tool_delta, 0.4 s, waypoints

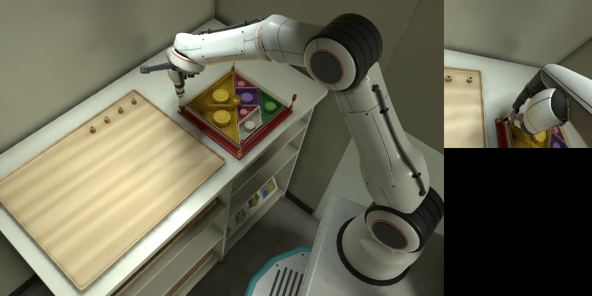R -88 930 887, 0 100 0, -18 0 98, 0, tips 22 54 176, 23 82 178, 9 63 89, -15 60 80, -31 59 72. Base. Camera 1044, 4 81 58, 100 -4 0

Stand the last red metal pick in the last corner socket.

R499498504496501500501t501508498i501492497m500500500r500500500l501499500
